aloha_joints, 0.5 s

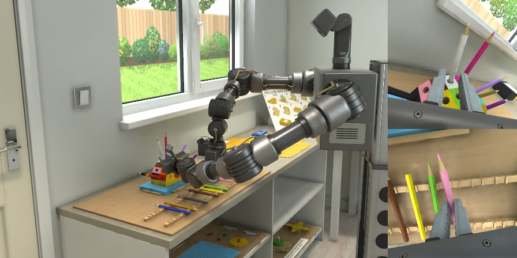R joints 94 -1 -114 85 -66 2 12, 532 -14 59, 9 1 -100, -27 -96 -3, 9. L joints 61 24 -90 70 19 8 -95, 730 26 146, 64 -77 0, -74 -61 27, 22. Torso joints 670. Base. Camera 284 1664 614, 19 -96 -20, -98 -19 -2
[1.058, 0.417, -1.573, 1.223, 0.326, 0.137, -1.658, 0.20, 1.646, -0.014, -1.985, 1.475, -1.147, 0.027, 0.204, 0.08, 0.670, 0.000, 0.000, 0.000]

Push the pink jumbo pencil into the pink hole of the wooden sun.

[1.229, 0.639, -1.666, 1.565, -0.048, -0.163, -1.511, 0.20, 1.768, -0.040, -2.010, 1.470, -1.074, -0.083, -0.075, 0.00, 0.671, 0.000, 0.000, 0.000]
